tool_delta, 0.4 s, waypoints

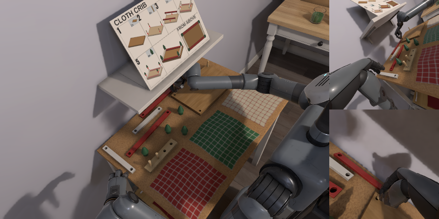R -36 991 950, -4 100 3, -77 -5 64, 0, tips 17 39 123, 24 50 123, 6 58 124, -14 43 56. L -235 911 359, -4 97 25, 17 26 -95, 96, tips 17 13 122, 29 -106 123, 6 -107 125, -18 -107 121. Base. Camera 1058, -7 77 63, 100 9 0

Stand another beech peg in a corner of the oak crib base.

R501503500500500501500t500509497i500502500m500489495r500500500 L500500500 B500500500
